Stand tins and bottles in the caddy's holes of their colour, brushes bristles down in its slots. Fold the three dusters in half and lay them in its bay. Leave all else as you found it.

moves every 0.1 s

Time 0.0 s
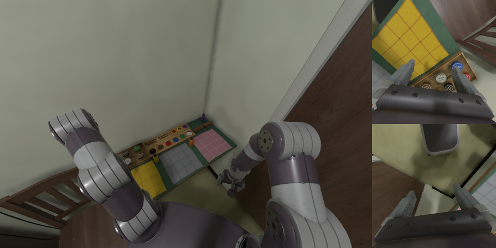C545 R558681315500600499404500527094e558557296 L402680338500600500404499528094e426563312 E516544

R501499499 L501499499
B501499503
B505495511
R501500499 B510490521
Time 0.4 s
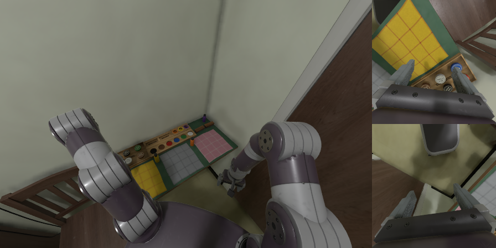C544 R558681315500600500404501527094e558557295 L402681338500600500404500528094e427563314 E516544

B515486532
B519482542
B523478551
B527474559
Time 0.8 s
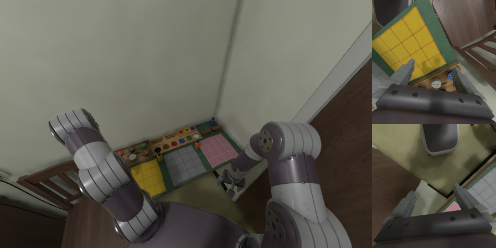C545 R558681315500600499404500527094e558557296 L402680338500600500404500528094e426563313 E516544

B531472566
B533470569
B534469573
B536467578
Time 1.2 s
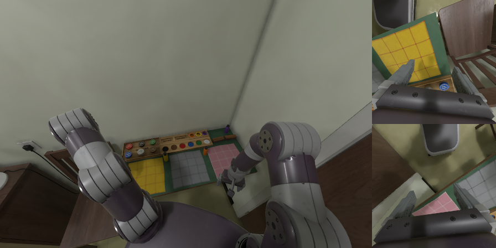C545 R558681315500600499404500527094e557557293 L401680338500600500404500528094e425563314 E516544

B536468577
B536468577
B535469574
B534469571
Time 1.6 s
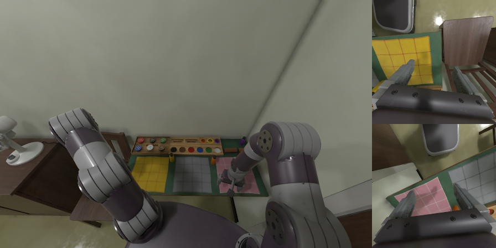C545 R558681315500600499404500527094e557557296 L401680338500600500404500528094e425563313 E516544

B531472566
B527475559
B523478552
B519481543
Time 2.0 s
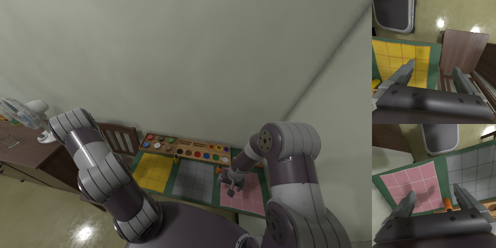C545 R558681314500600499404500527094e556557294 L401680338500600500404499528094e425563313 E516544

B515485533
B510490522
B506495512
hold
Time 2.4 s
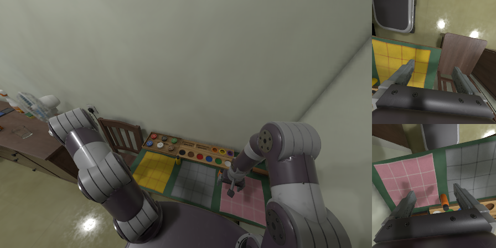C545 R557681314500600499404500527094e557557295 L401680337499600500404499528094e425563312 E516544

hold
hold
hold
hold
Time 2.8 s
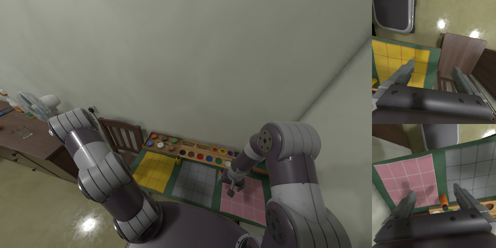C545 R558681315500600499404500527094e558557296 L402680338500600500404500528094e426563313 E516544

E498502
E482515
E458536
E440552
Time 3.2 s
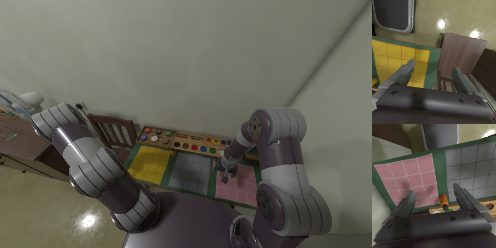C548 R552680319500600499402500520094e553556300 L394679331500600500402500521094e420562308 E512548

E441551
hold
hold
hold
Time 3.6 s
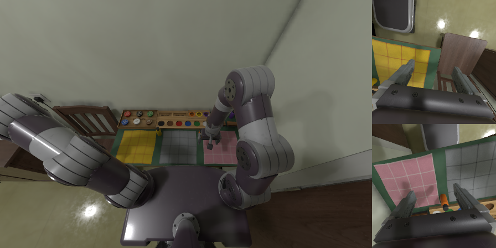C558 R534677330500600499400500500094e538553311 L377677310500600500400500501094e407559292 E500558

hold
hold
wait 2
L502499501
L502500505500499500497
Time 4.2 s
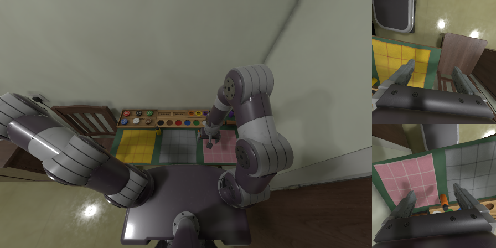C558 R533677330500600499400500500094e538553312 L377677311500600500400500500094e407559292 E500558

L503501512501498500500
L504502520502498501496
L504504528502496501500
L505505534503494501495
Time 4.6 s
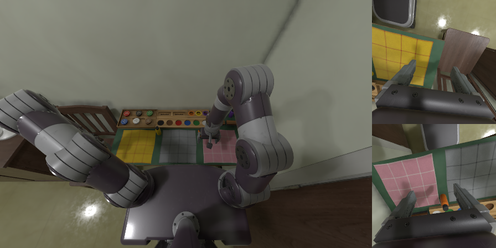C558 R533677330500600499400500500094e538553312 L378678321499600502400499495082e407561297 E500558

L506506539504492501500
L507506541504491501496
L507507542505491501500
L507507543505490501495
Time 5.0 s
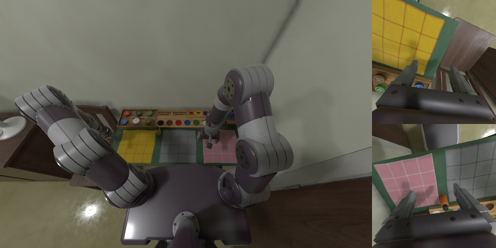C558 R533677330500600499400500500094e538553311 L381682340497600508402498481073e409566307 E500558

L506506543505490502500
L506506542506490502496
L506507542506490501500
L505508542506490501495
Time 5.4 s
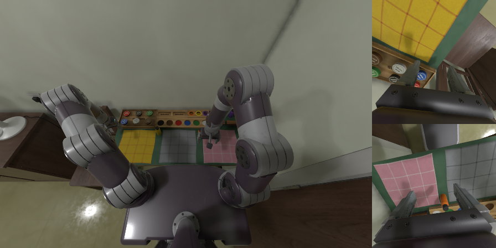C558 R533677330500600499400500500094e538553311 L383685359493599514406498466064e412573316 E500558

L504511542505490501500
L503513540505491501496
L502515537505492502500
L501516533504493502500
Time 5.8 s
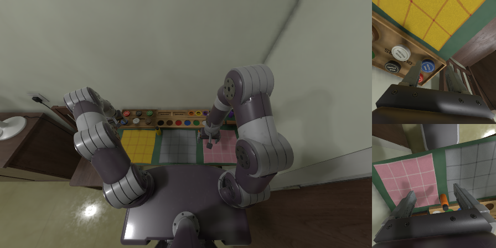C558 R533677330500600499400500500094e538553311 L384692376489598519411499454060e415583325 E500558

L499514527503495501500
L499512520502497500497
L499508512502498500500
L500504505
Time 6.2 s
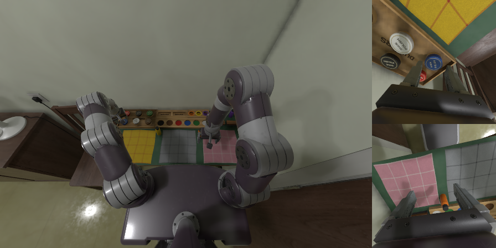C558 R533677329500600499400500500094e538553311 L383697384488597520414500450057e415593329 E500558

hold
hold
hold
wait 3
L501497499
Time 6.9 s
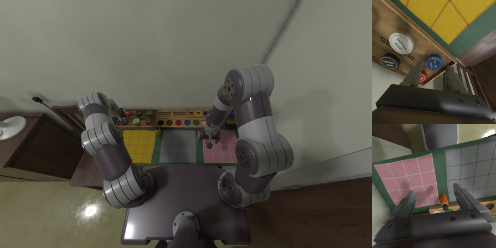C558 R533677330500600499400500500094e538553311 L383697384488597521413500450057e415593329 E500558

hold
hold
hold
L501501500
L501503500
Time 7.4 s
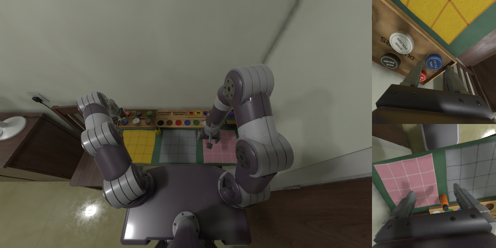C558 R533677330500600499400500500094e538553311 L383697384488597521413500450057e415593329 E500558

L500506501500500501500
L500509502
L501511501
L500510500
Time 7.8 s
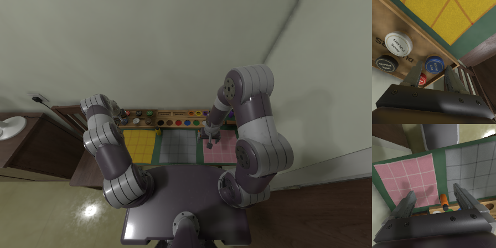C558 R533677330500600499400500500094e538553311 L383702385487597521414499450057e415597330 E500558

L500507499
L501504499
L501502499
hold
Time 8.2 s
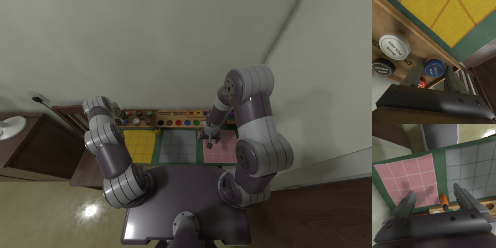C558 R533677330500600499400500500094e538553311 L383704385487597521413499450057e415600331 E500558

hold
L501498499501500500496
hold
L501498499500500500496
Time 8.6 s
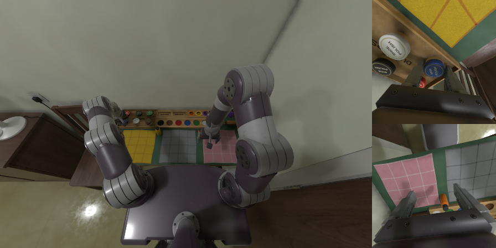C558 R533677330500600499400500500094e538553311 L383704385487597521413500450053e415600330 E500558

hold
L501499499500500501496
hold
L501499499500500500496
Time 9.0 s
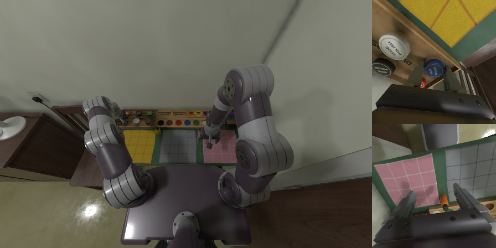C558 R533677330500600499400500500094e538553311 L383704385487597521413499450049e415600331 E500558

hold
hold
L501498499
L501496499
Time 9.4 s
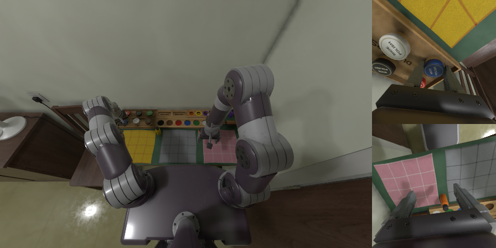C558 R533677330500600499400500500094e538553311 L383704385487597521413499450048e415600331 E500558

L501491499
L501486499
L502480499
L505476499
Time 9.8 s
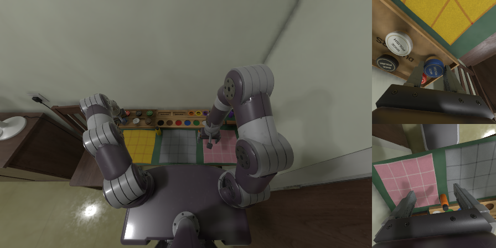C558 R533677329500600499400500500094e538553311 L383699385487597521414499450048e416595330 E500558

L514476499500501500500
L524478500500503500500
L534486500500505500500
L542494499500507500500
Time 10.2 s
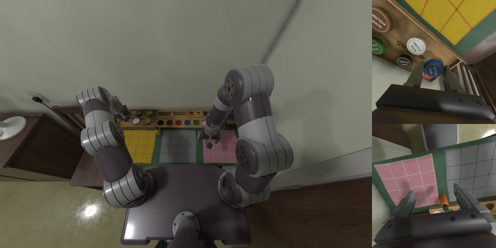C558 R533677330500600499400500500094e538553311 L393691385487597522411499454048e422585329 E500558

L546498499500508499500
L548498499500509499500
L548498500500511500500
L547499500500511500500
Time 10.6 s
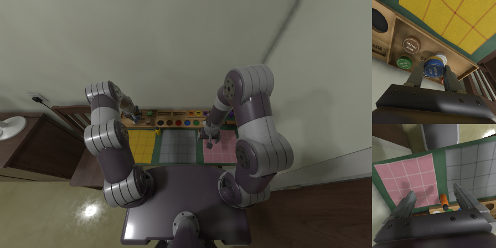C558 R533677330500600499400500500094e538553311 L413690385491597524406499466048e432580331 E500558

L548499499500512499500
L548498499500512499500
L547499499499512499500
L547499500500513500500
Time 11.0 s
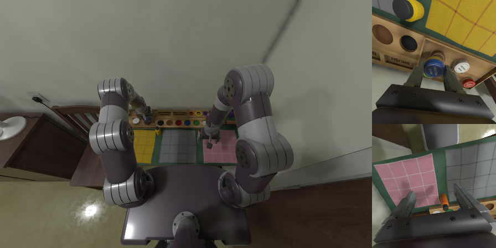C558 R533677330500600499400500500094e538553311 L434690385495597524401499484048e443578332 E500558

L547499499500513500500
L548499499500513499500
L547499499500513499500
L547499499500512499500
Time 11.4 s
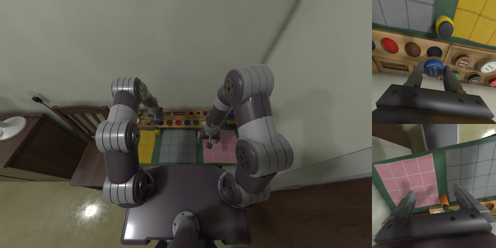C558 R533677330500600499400500500094e538553311 L455690385500597525400499504048e454577332 E500558

L547499499500512499500
L548499499500511499500
L547499500500510500500
L547498500500510500500
